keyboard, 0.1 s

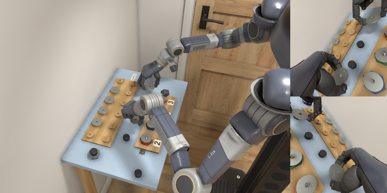R 20 860 911, 0 100 0, -99 0 -17, 42, tips 15 18 125, 24 75 125, 6 74 125, -10 42 56, -22 42 51. L -46 860 700, 0 100 0, 67 0 -74, 42, tips 15 -18 124, 23 -75 125, 6 -75 125, -10 -42 56, -22 -42 51. Base. Camera 935, 0 72 70, 100 0 0

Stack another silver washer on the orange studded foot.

R> d14 f3 s9 q1 x15 L> d18 f2 w3 e1 x15
